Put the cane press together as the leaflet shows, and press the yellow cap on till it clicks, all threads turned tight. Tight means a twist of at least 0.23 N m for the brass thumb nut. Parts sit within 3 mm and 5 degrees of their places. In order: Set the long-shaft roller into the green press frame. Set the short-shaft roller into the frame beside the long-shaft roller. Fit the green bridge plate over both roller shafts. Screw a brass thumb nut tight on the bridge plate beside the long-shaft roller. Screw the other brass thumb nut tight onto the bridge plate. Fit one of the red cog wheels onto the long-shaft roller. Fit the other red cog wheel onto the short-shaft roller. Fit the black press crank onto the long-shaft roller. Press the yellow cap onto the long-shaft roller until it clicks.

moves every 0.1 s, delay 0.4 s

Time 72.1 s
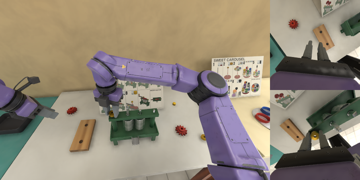C537 R479591325500600500588500452029e561554320 L414594327526589537582499443022e376555227

R500500500500580501500
R500500500500576500500
R500500500500557500500
hold
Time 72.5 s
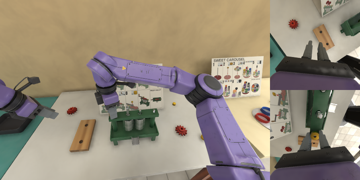C537 R479592325500600500525500403029e560558322 L414594327526589537582499443022e376555226

hold
hold
R500500500500502500500
hold
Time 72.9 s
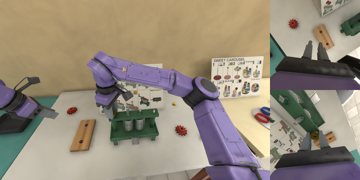C537 R479592325500600500454500411029e559561323 L414594327526589537582499443022e376555227

hold
hold
R500500500500500500510
R500500500500500500509
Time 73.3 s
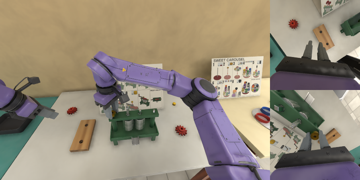C537 R479592325500600500447500415029e559561323 L414594327526589537582499443022e376555227

hold
hold
R500500499500496500500
R500500499500477500500
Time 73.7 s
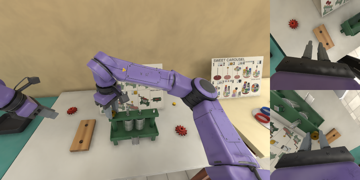C537 R479592325500600500447500415038e559561323 L414594327526589537582499443022e376555227

R500500499500455500500
R501499500500436500500
R501499500500426500500
R501499500500422500500
R500500500500421500500
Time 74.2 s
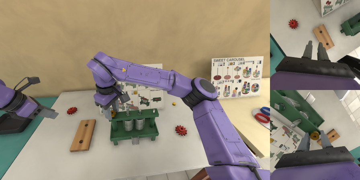C537 R479592325500600500455500411038e559561323 L414594327526589537582499443022e376555227

R500500500500420500500
R500500500500420500500
R500500501500420500500e502492497
R500499500500421500500
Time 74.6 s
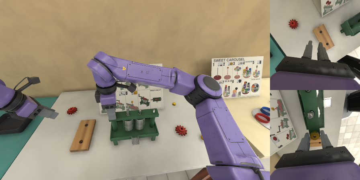C537 R479592325500600500537500407038e560557322 L414594327526589537582499443022e376555227

R500500500500421500500
R500499500500421500500
R500500500500420500500
R500500500500420500500
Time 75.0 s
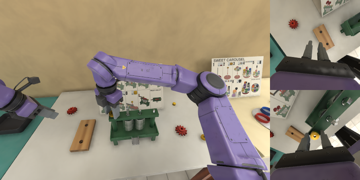C537 R479592325500600500589500454038e561554321 L414594327526589537582499443022e376555227

R500500500500420500500
R500500500500420500500
R500499500500420500500
R500500500500421500500
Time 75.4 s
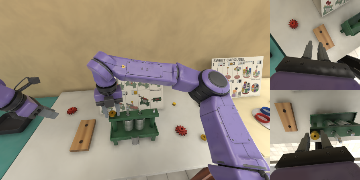C537 R479592325500600500594500534038e561552320 L414594327526589537582499443022e376555227

R501500500500421500500
R501500500500421500500
R500500500500420500500
R500499500500420500500e501498499
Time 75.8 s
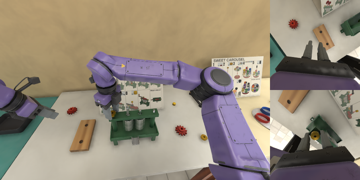C537 R479592325500600500529500596038e561548318 L414594327526589537582499443022e376555227

R500500500500420500500
R500500500500420500500
R500500500500420500500
R500500500500420500500
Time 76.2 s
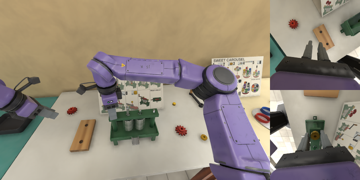C537 R479592325500600500459500591038e562547317 L414594327526589537582499443022e376555227

R500499500500421500500
R500500500500424500500
R500500500500443500500
hold
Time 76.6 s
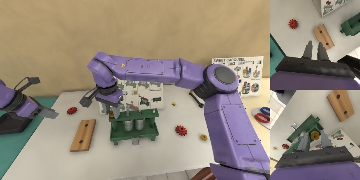C537 R479592325500600500402500522038e562546317 L414594327526589537582499443022e376555227

hold
R500500500500495500462
hold
hold
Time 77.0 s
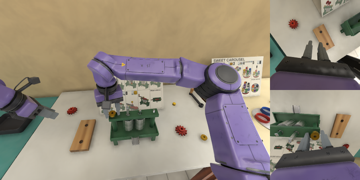C537 R479592325499600500410500457038e562544316 L414594327526589537582499443022e376555227

hold
R500500500500504500500
R500500500500523500500
R500500500500545500500
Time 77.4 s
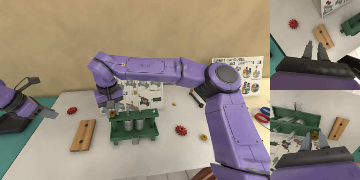C537 R479592325499600500412500453027e562544316 L414594327526589537582499443022e376555227

R500500500500564500500
R500500500500574500500
R500500500500578500500
R500500500500579500500e500507503
R500500500500580500500
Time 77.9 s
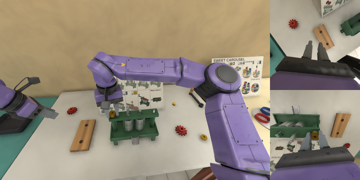C537 R479592325500600500401500485027e562545316 L414594327526589537582499443022e376555227

R500500500500580500500
R500500500500580500500
R501500500500580501500
R501500500500580501500
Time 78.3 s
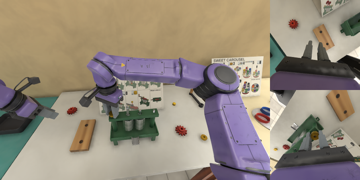C537 R479592325500600501421500561027e562546317 L414594327526589537582499443022e376555227

R501500500500580501500
R501500500500580501500
R501500499500580501500
R500500499500580501500e499510505
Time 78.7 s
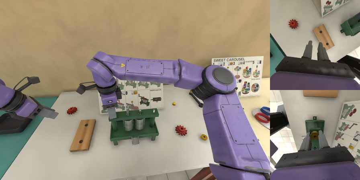C537 R479592325500600500491500600027e562547318 L414594327526589537582499443022e376555227

R500500499500579500500
R500500499500579500500
R500500499500579500500
R500500499500580501500
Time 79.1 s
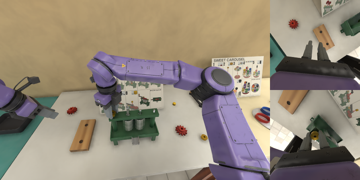C537 R479592325500600501567500574027e562549318 L414594327526589537582499443022e376555227

R500500499500580501500
R500500499500580501500
R500500499500580501500
R500500499500580501500
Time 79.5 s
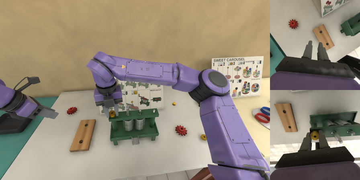C537 R479592325500600500600500502027e561552320 L414594327526589537582499443022e376555227

R500500499500580501500e498516506
R500500499500579501500
R500500499500579501500
R500500499500579501500
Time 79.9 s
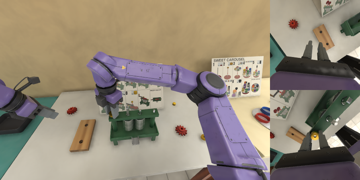C537 R479592325500600500576500435027e561554320 L414594327526589537582499443022e376555227

R500500500500576501500
R500500500500557501500
R500500500500535501500
hold
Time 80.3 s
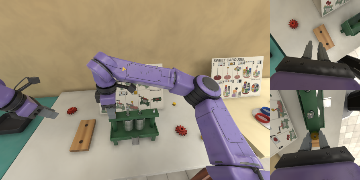C537 R479592325500600500495500400027e560559322 L414594327526589537582499443022e376555227

hold
hold
hold
R500500500500500500511
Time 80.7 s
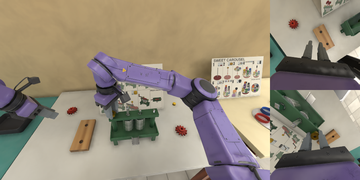C537 R479592325500600500449500414027e559562323 L414594327526589537582499443022e376555227

hold
hold
hold
R500499499500496500500
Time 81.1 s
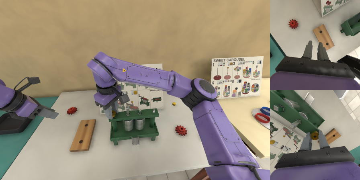C537 R479592325500600500447500415027e559562323 L414594327526589537582499443022e376555227

R500499499500477500500
R500499500500455500500
R500500500500436500500
R500500500500426500500
R500500500500422500500
R501500500500421500500
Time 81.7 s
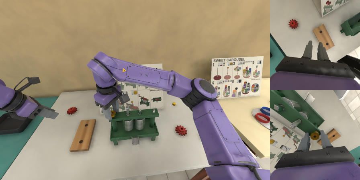C537 R479592325500600500455500411038e559561323 L414594327526589537582499443022e376555227

R501500500500420500500
R501499500500420500500
R500500500500420500500
R500499500500421500500
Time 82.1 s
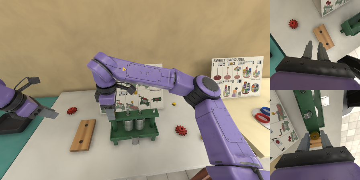C537 R479592325500600500517500401038e560558322 L414594327526589537582499443022e376555227

R500500500500421500500
R500499500500421500500
R500500500500420500500
R500499500500420500500
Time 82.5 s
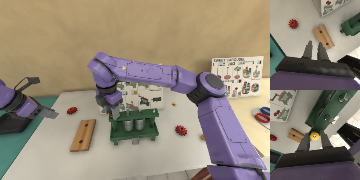C537 R479592325500600500589500455038e561553320 L414594327526589537582499443022e376555227

R500500500500420500500
R500500500500420500500
R500500500500420500500
R500500500500420500500e501497498
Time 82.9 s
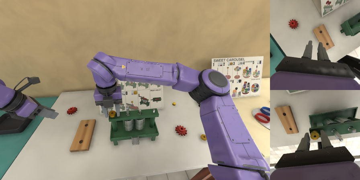C537 R479592325500600500597500524038e561551319 L414594327526589537582499443022e376555227

R500500500500421500500
R500500500500421500500
R500500500500421500500
R500499500500420500500
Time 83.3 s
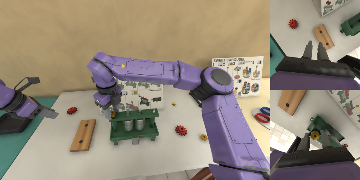C537 R479592325500600500539500592038e562548318 L414594327526589537582499443022e376555227

R500499500500420500500
R500500500500420500500
R501500500500420500500
R501500500500420500500
